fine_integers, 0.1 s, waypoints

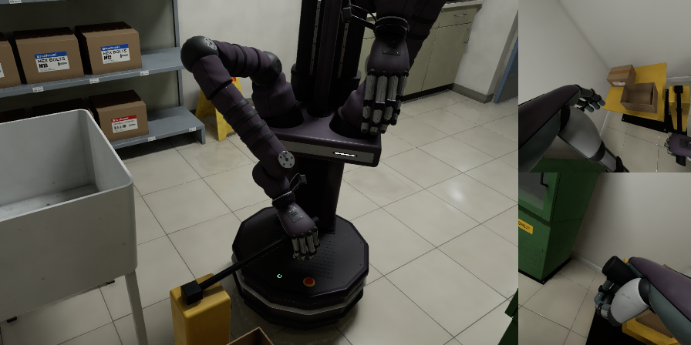R 539 45 204, 3 23 -97, 71 68 18, 0, tips 15 37 139, 21 45 141, 4 44 139, -13 42 136, -27 45 121. L 588 128 660, 0 0 -100, -100 0 0, 114, tips 15 24 137, 21 -109 141, 4 -109 141, -13 -110 136, -28 -111 118. Camera 1404 66 1011, -82 -16 -54, -22 97 4
53866,4516,20379,-11850,-28199,-3399,0,1463,3698,13857,2112,4464,14057,400,4372,13921,-1256,4239,13626,-2723,4494,12097,58818,12789,65979,22207,-22207,-24,11420,1504,2437,13742,2106,-10923,14063,401,-10931,14050,-1255,-10998,13595,-2806,-11108,11815

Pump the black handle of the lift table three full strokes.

53752,4558,21005,-11844,-28137,-3411,0,1663,5397,13157,1912,3364,13458,400,4072,13721,-1251,4181,13619,-2720,4435,12091,58847,12739,65958,22211,-22211,-16,11420,1504,2437,13742,2106,-10923,14063,401,-10931,14050,-1255,-10998,13595,-2807,-11107,11815
